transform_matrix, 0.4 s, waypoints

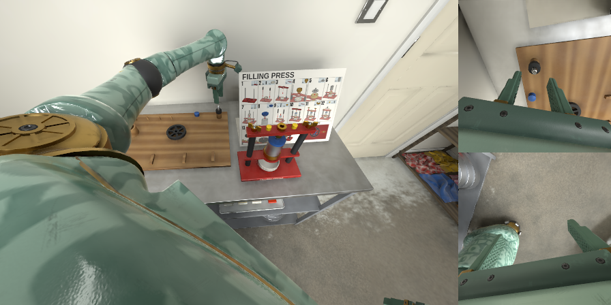R 351 -449 722, 0 0 -100, 0 -100 0, 110. L 564 476 932, 0 -1 -100, -92 -39 1, 46. Base. Head 40 55. Camera 124 46 1359, 44 37 -82, 64 -77 0
right matrix: 1.000 0.001 -0.005 0.351 0.001 -1.000 0.002 -0.449 -0.005 -0.002 -1.000 0.722; gripper: 0.110
left matrix: 0.389 -0.921 -0.005 0.564 -0.921 -0.389 -0.008 0.476 0.006 0.008 -1.000 0.932; gripper: 0.046
base: 0.000 0.000 0.000
head: 0.695 0.954

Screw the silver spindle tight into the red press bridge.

left matrix: 0.374 -0.927 -0.009 0.563 -0.927 -0.374 0.003 0.479 -0.006 0.007 -1.000 0.861
